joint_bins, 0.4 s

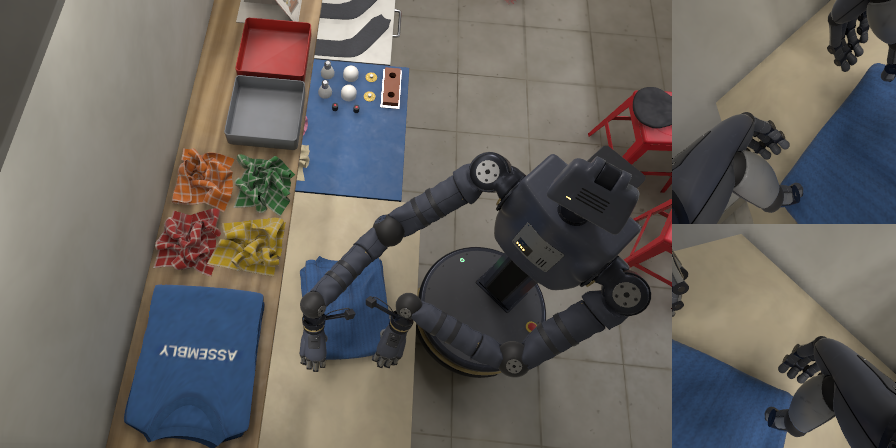R joints 55 20 -31 46 60 -69 -44, 694 -223 65, -7 -3 -100, 68 73 -7, 47, tips 15 16 124, 21 78 125, 4 78 125, -13 78 121, -28 80 109. L joints 56 -7 -76 70 18 -95 102, 551 -114 64, 1 -13 -99, -86 -50 6, 47, tips 15 -16 124, 21 -77 125, 4 -78 125, -13 -78 122, -27 -80 109. Torso joints 691. Base. Camera 889 27 1784, -27 -28 -92, -74 67 1

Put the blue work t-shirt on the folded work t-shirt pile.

132 120 127 107 128 136 117 125 128 128 128 128 128 128 128 128 128 128 128 128 128 128 128 131 129 116 120 137 138 140 125 128 128 128 128 128 128 128 128 128 128 128 128 128 128 128 128 128 128 128
